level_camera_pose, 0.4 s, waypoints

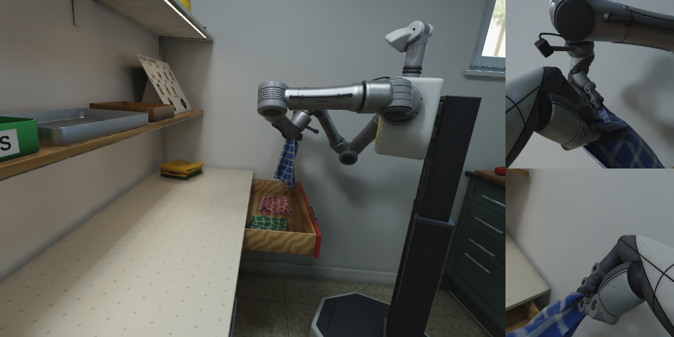R 247 182 1640, -31 94 16, -44 -28 85, 0, tips 16 36 134, 25 51 135, 7 53 136, -12 52 131. L 246 184 1472, -8 72 69, -25 66 -71, 0, tips 17 -40 135, 26 -52 135, 7 -53 137, -11 -51 131. Base. Camera 1313, 2 26 97, 100 -7 0
R562545660469594516456472585000t500500500i500500500m500500500r500500500 L562546618492572569475566429000t500500500i500500500m500500500r500500500 B500500500

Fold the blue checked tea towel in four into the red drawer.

R562546661470594515456472585000t501512496i498494497m499494498 L562546619492572569475566429000t503477491i495512495m499509495
